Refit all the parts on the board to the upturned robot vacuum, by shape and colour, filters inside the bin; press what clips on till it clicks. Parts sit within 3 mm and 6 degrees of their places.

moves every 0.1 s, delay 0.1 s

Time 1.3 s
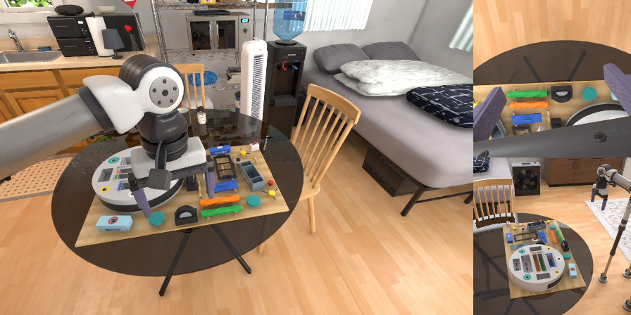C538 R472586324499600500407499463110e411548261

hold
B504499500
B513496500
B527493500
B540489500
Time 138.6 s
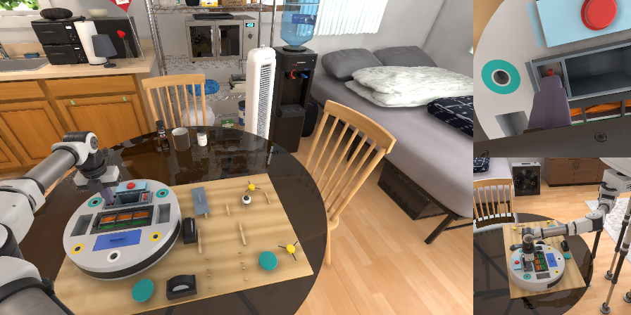C538 R394644376499600500598501518000e413575289

hold
hold
hold
hold
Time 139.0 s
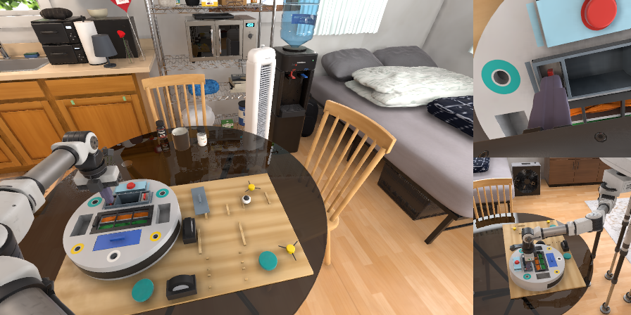C538 R394644376499600500598501518000e413575289

hold
hold
hold
hold
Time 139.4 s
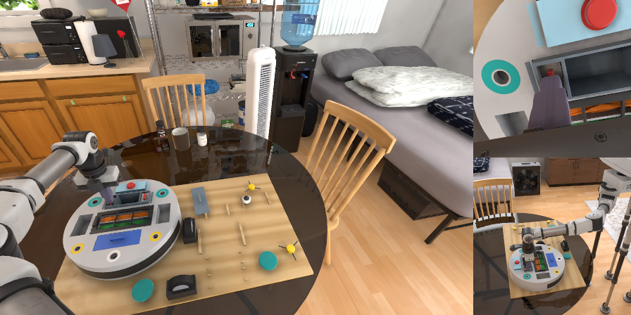C538 R394644376499600500598501518000e413575289

hold
hold
hold
hold
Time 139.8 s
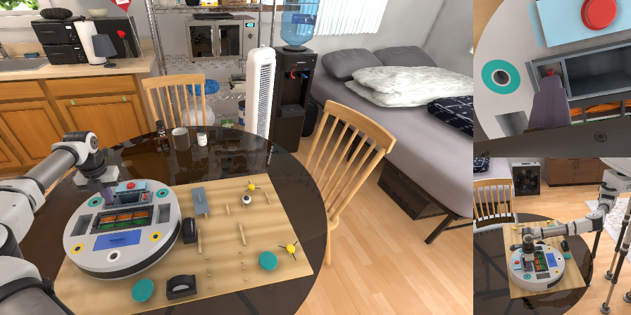C538 R394644376499600500598501518000e413575289

hold
hold
hold
hold
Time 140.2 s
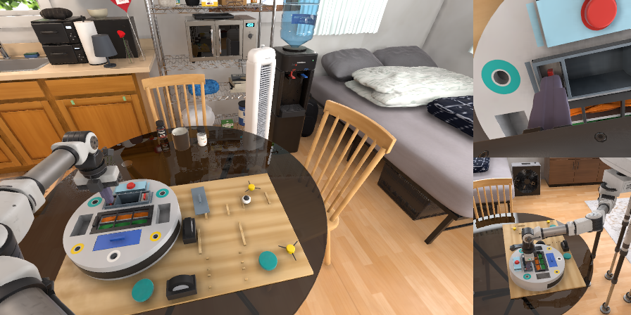C538 R394644376499600500598501518000e413575289

hold
hold
hold
hold
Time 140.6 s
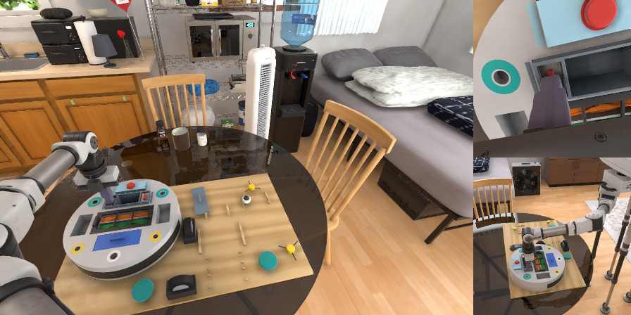C538 R394644376499600500598501518000e413575289

hold
hold
hold
hold
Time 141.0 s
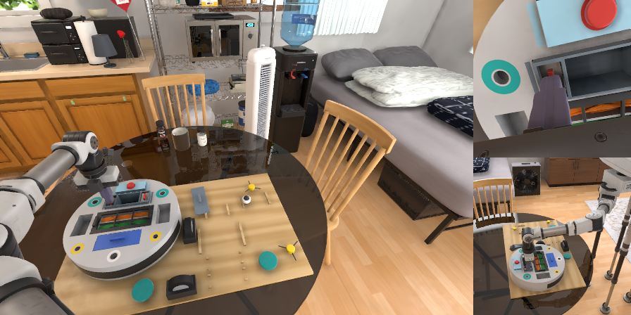C538 R394644376499600500598501518000e413575289

hold
hold
hold
hold
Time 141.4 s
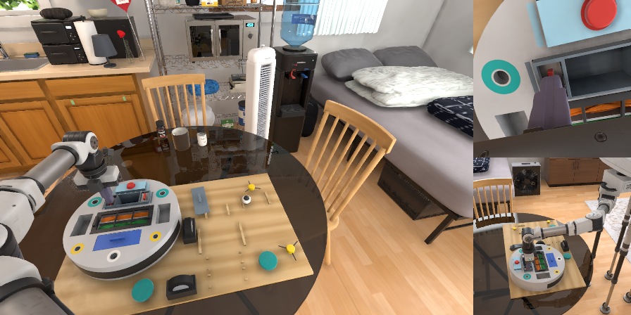C538 R394644376499600500598501518000e413575289

hold
hold
hold
hold
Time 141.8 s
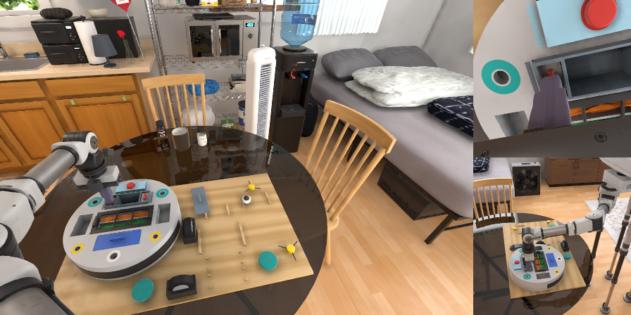C538 R394644376499600500598501518000e413575289

hold
hold
hold
hold
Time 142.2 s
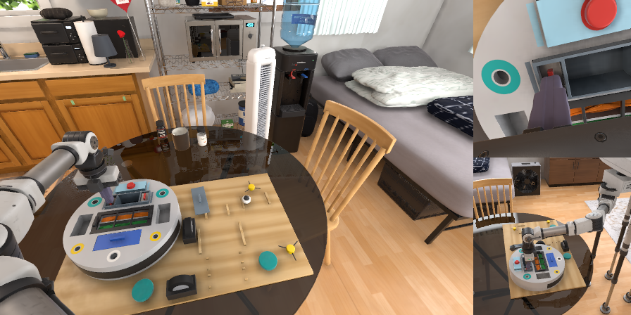C538 R394644376499600500598501518000e413575289

hold
hold
hold
hold
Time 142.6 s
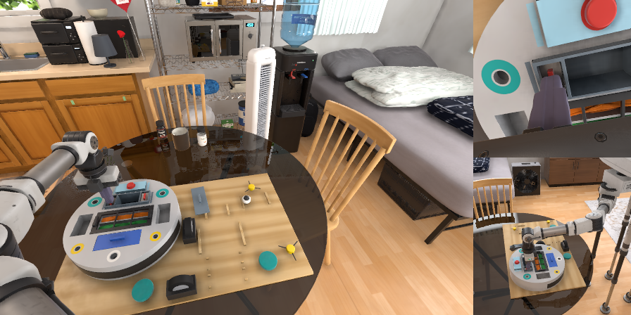C538 R394644376499600500598501518000e413575289

hold
hold
hold
hold
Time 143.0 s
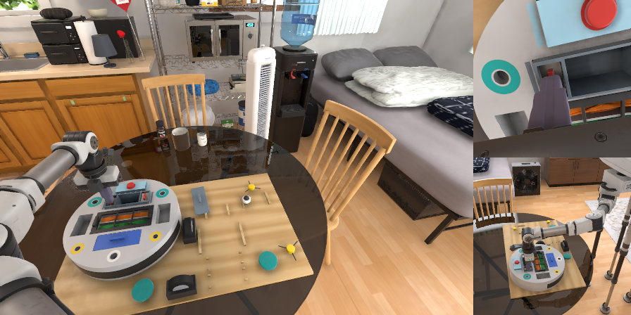C538 R394644376499600500598501518000e413575289

hold
hold
hold
hold
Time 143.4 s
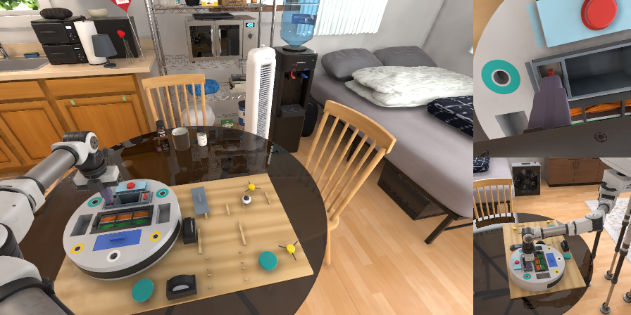C538 R394644376499600500598501518000e413575289

hold
hold
hold
hold
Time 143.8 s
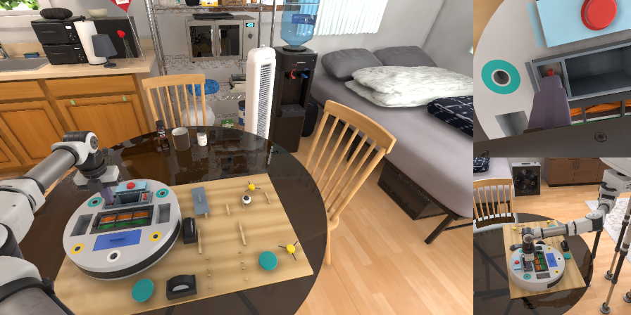C538 R394644376499600500598501518000e413575289

hold
hold
hold
hold
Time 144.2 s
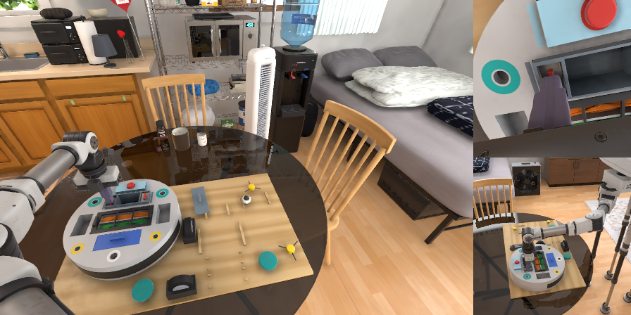C538 R394644376499600500598501518000e413575289

hold
hold
R503500501
R508487502
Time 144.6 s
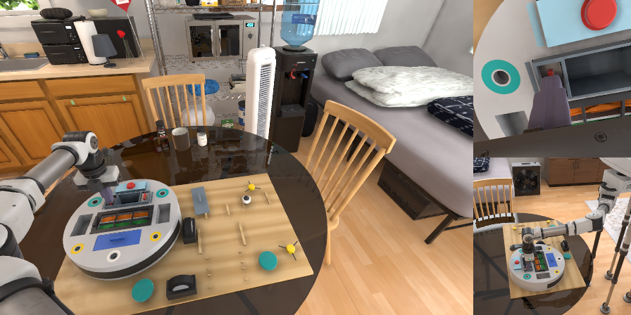C538 R394644376499600499598501518000e413574289

R519481505500499500500
R530481507500498500522
R541490510
R548497513499498499500
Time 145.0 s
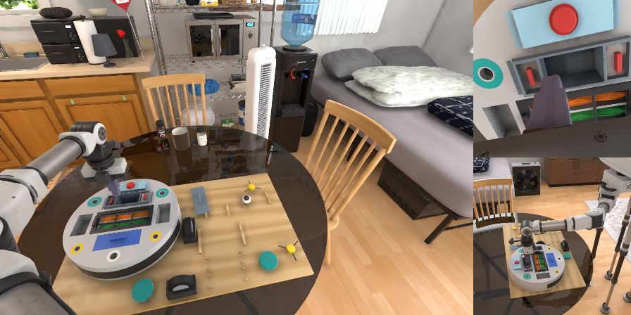C538 R406637379499600499598501520000e414570290

R552500513499498499500
R553501513499498499500
R552503513499498499500
R552505514499498499500
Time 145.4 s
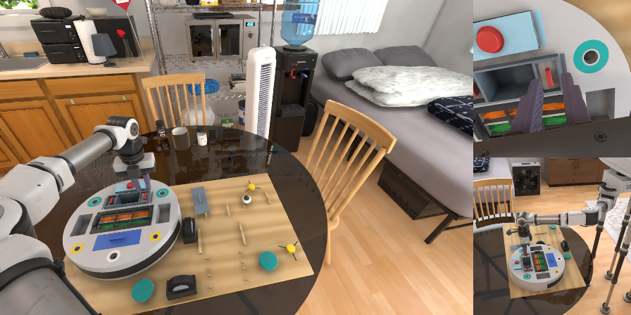C538 R430638385500600498597501523022e418568296

R553506513499498499500
R552507513500498499500
R551512512500498499500
R548519512499498499500
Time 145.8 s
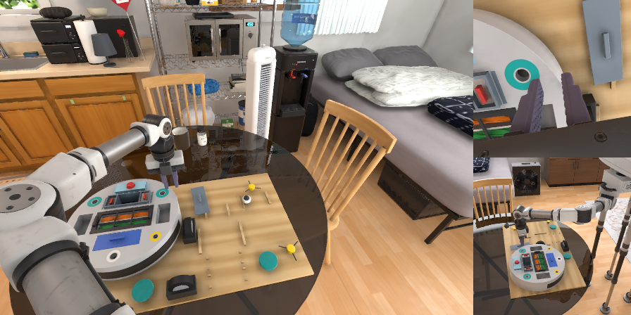C538 R449641389501600497597500526022e425569305

R541524511
R532525509500499500500
R522522505500499500500
R514517503
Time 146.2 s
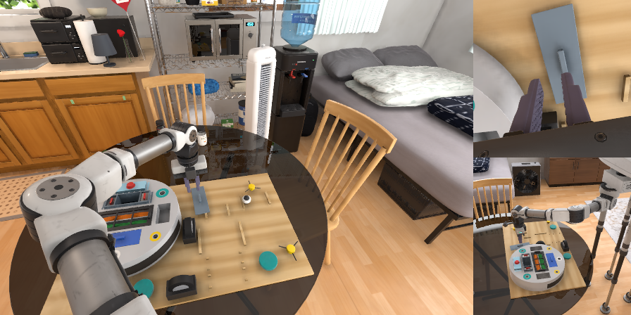C538 R463650393501600496596500528022e431574312

R507509502
R502503501
hold
hold
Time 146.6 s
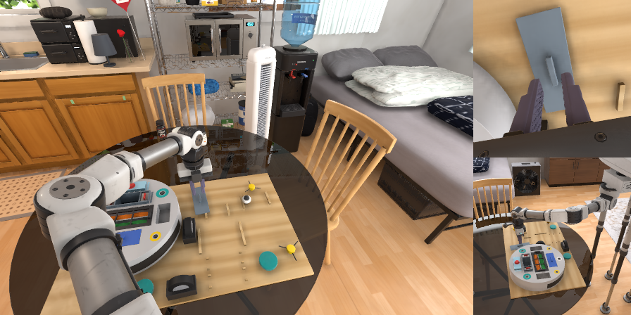C538 R464653393501600496596500528022e432576314

hold
hold
hold
hold
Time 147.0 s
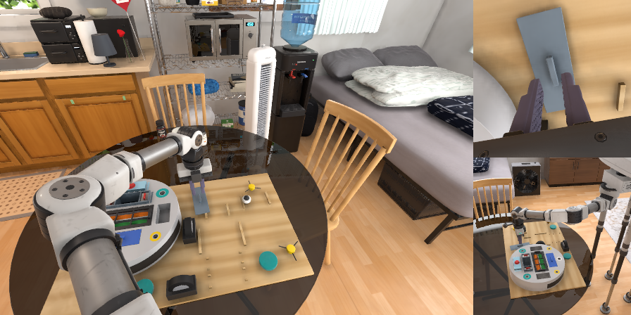C538 R464653393501600496596500528022e431576314

R500510499
R501520499500500501500
R501523500
R501517500
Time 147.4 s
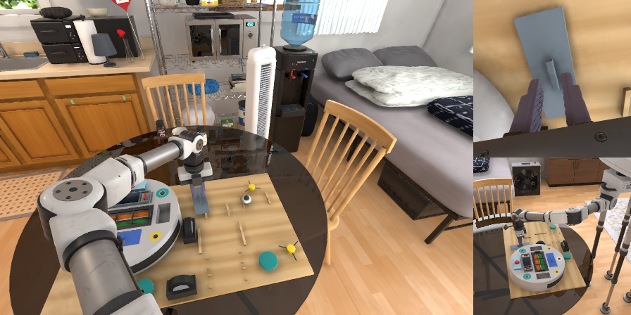C538 R465660393500600496596501528022e432579314

R500509500
hold
hold
R500500500500500500478
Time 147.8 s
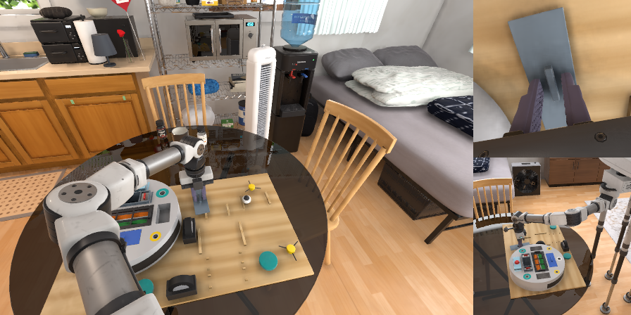C538 R465661393500600496596501528022e432580314

hold
hold
hold
hold
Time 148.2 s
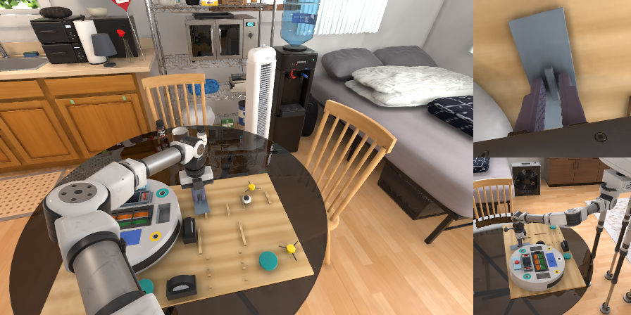C538 R465661393500600496596501528007e432580314

hold
hold
hold
hold
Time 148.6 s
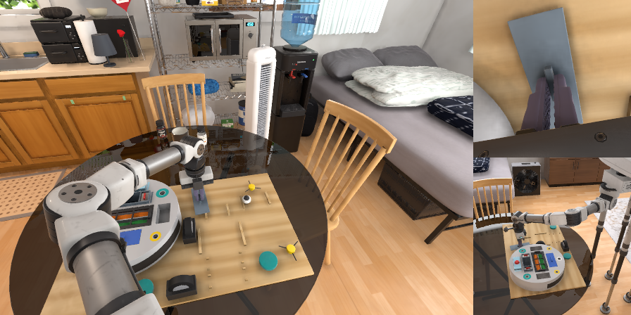C538 R465661393500600496596501528007e432580314

hold
hold
hold
R499491500500499500500
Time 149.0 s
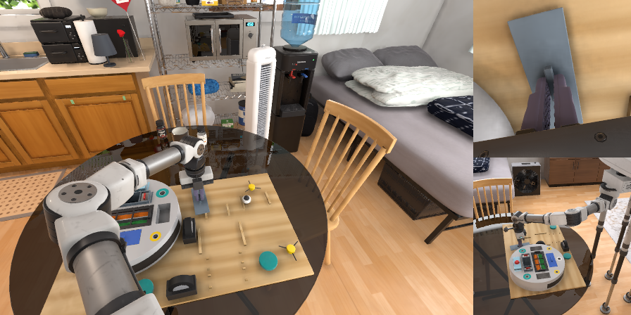C538 R465661393500600496596501528007e432580314

R498480499
R494469498500496500500
R490465497500492500500
R484467496500488500500
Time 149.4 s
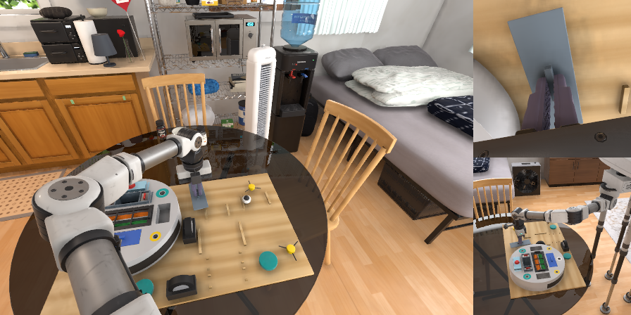C538 R462650393500600497594501533007e430574312

R479471495500485500500
R476476494500482500500
R475481493500481500500
R475486493500481500500
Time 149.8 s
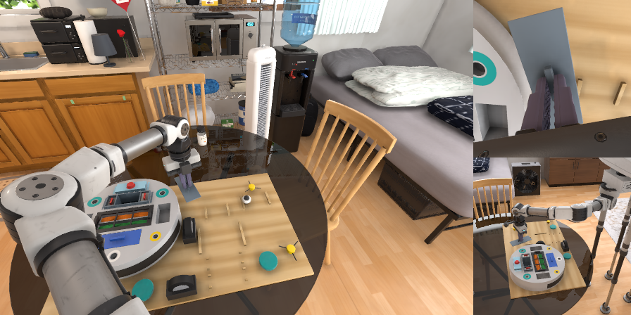C538 R453640390501600497584501555007e426568307

R474490494500481500500
R474492494500481500500
R473493493500481501500
R473495493501481501500
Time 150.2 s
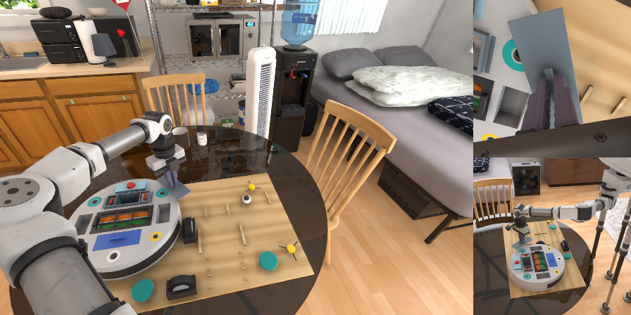C538 R441636387501600498563501578007e423565301

R474496493501480501500
R474497493500480500500
R474498493500480500500
R473499493500481501500
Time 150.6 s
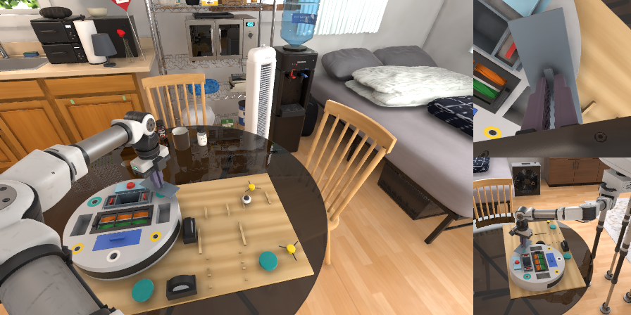C538 R431635384502600499541500591007e420564297

R473499493500481501500
R473500493500480501500
R473501493500480500500
R474502494500481500500
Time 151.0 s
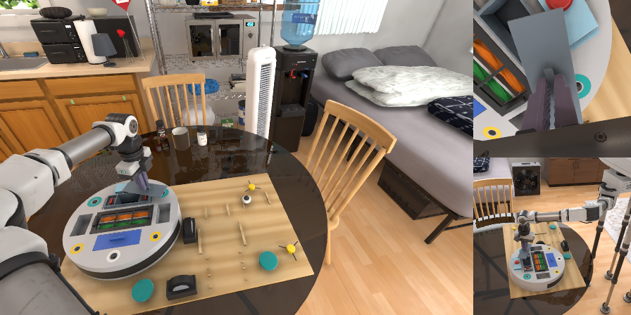C538 R420635382501600499514501599007e418563293

R474502493500481501500e495504492
R476504493500482501500
R479506494500484501500
R484507496500488501500
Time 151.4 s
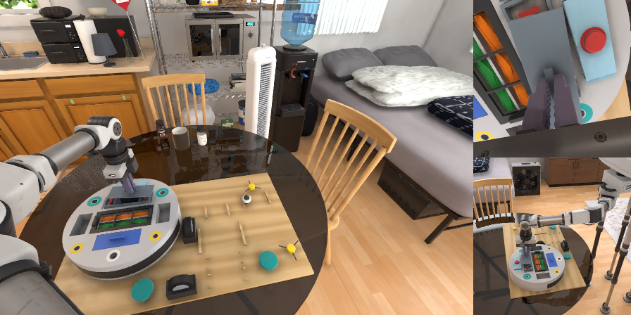C538 R410636379500600499486501599007e416564290

R489508498500493500500
R495505499500497500500
hold
R500500500
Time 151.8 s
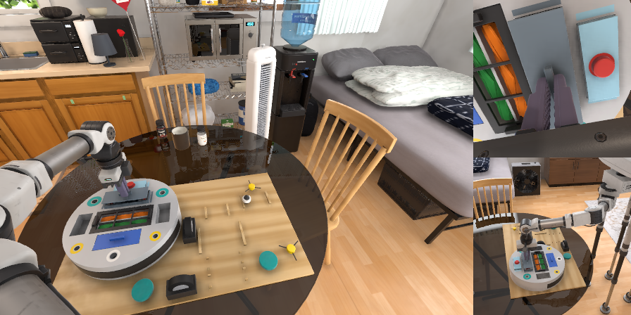C538 R408638378500600499482501598007e415565290

R500500500
hold
hold
hold
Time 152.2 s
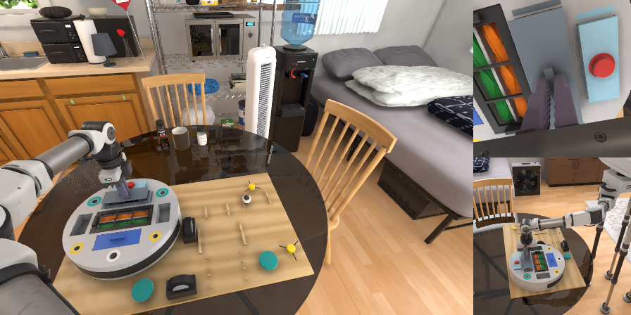C538 R408638378500600499482501598007e415565290

R500502500
R500505500
R500508500
R500509500
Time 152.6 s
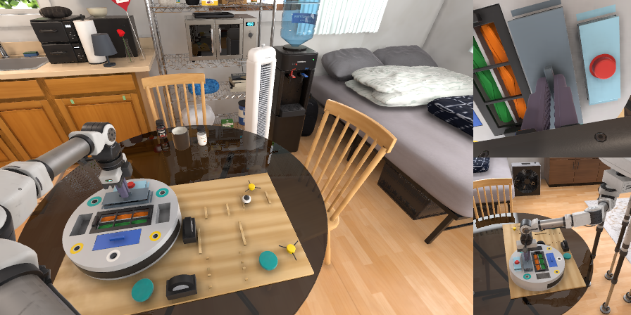C538 R408640378500600499482501598007e415566290

R500510500
R500510500
R500513500
R500517500
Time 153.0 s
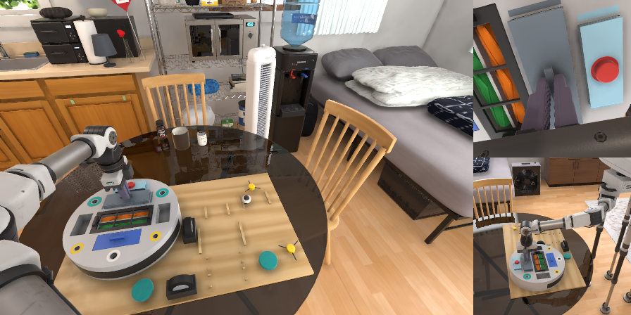C538 R407642379500600500482500598007e415567291

R500520500
R500523500
R500524500
hold
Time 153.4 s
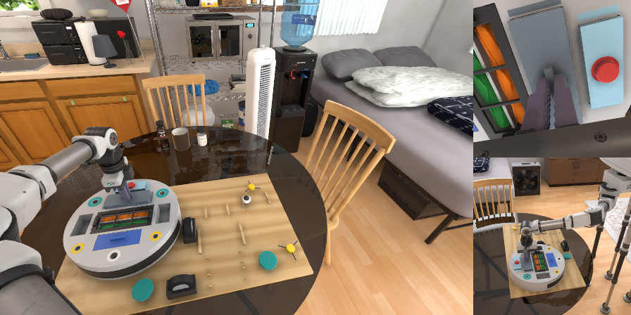C537 R407642380499600500482500598007e415568292

hold
R500512500
R500503500499500499510
R500500500
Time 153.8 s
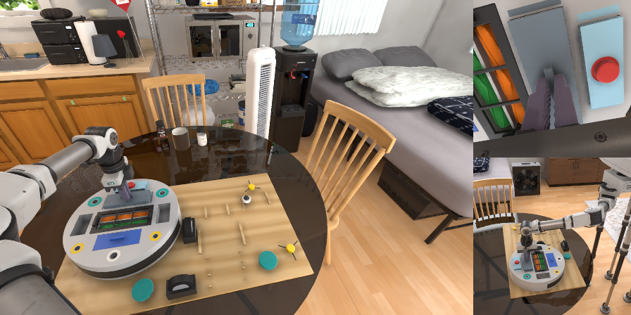C538 R408642378499600499482501598007e415567291

hold
hold
hold
hold
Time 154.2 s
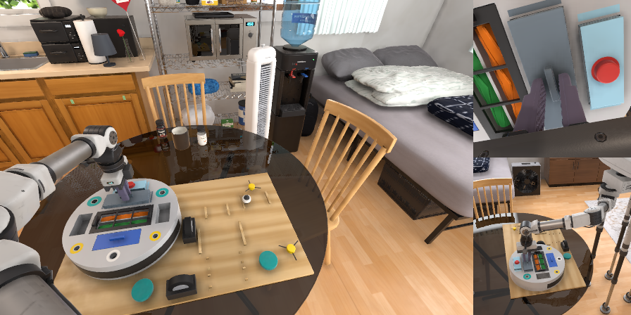C538 R408642378500600499482501598017e415567290

hold
hold
hold
hold
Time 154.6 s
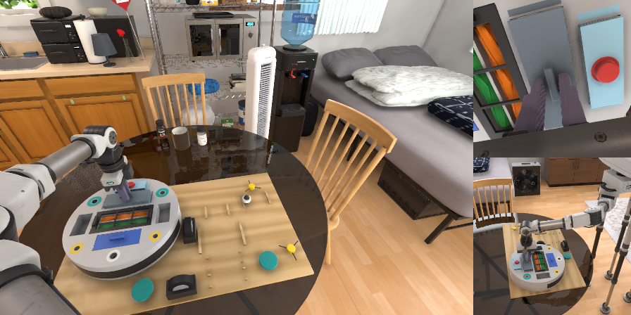C538 R408642378500600499482501598017e415567290

hold
hold
hold
hold
